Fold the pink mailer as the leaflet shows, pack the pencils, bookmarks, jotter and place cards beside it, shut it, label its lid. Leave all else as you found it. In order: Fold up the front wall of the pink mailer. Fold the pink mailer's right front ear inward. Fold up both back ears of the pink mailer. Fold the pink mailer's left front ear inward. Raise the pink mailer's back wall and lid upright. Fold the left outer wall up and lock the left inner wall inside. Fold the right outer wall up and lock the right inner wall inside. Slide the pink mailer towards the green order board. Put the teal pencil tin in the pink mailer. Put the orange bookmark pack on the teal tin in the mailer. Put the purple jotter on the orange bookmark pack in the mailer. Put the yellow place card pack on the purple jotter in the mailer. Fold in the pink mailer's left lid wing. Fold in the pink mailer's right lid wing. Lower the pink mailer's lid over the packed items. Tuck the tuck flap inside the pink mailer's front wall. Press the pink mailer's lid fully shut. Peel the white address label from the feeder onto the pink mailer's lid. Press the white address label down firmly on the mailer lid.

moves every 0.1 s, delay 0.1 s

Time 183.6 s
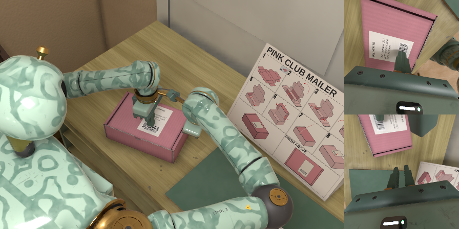C551 R518739436500590544537459583015e551696349 L484756449505600498459500409001e411721459

R499499499500500500540 L478474513500500499540e481483517
R500499500500500500515 L468472521500500500530e472481520
L463472525e466479520
L463475525e465479517
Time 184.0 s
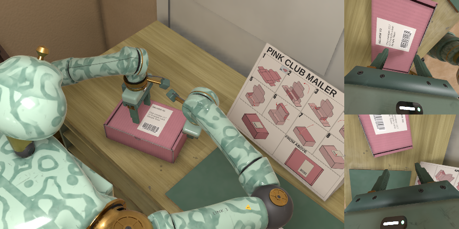C551 R518739436500590544537460583069e551696349 L473745456506600498459501409070e400713467

L469480520e469479513
L477485515e476480510
L488492508
L496497502
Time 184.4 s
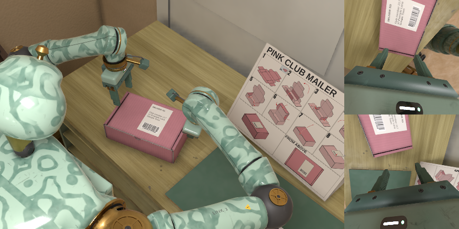C551 R518739436500590544537459583069e551696349 L461737465506600498459501409070e389706472

hold
hold
hold
hold
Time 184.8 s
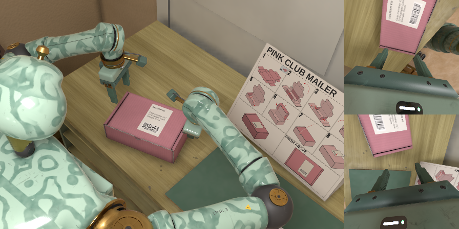C551 R518739436500590544537460584069e551696349 L461737465505600498459500409070e389706472

hold
hold
hold
hold
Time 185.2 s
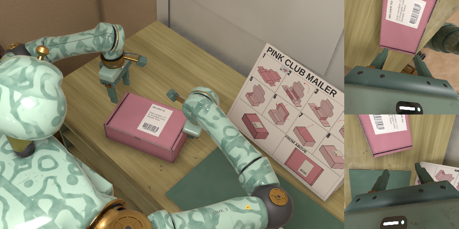C551 R518739436500590544537459584069e551696349 L461737465505600498459500409070e389706472

hold
hold
hold
hold
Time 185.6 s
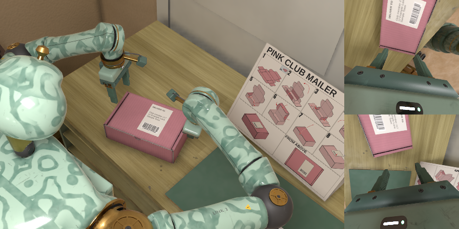C551 R518739436500590544537459584069e551696349 L461737465505600498459500409070e389706472

done
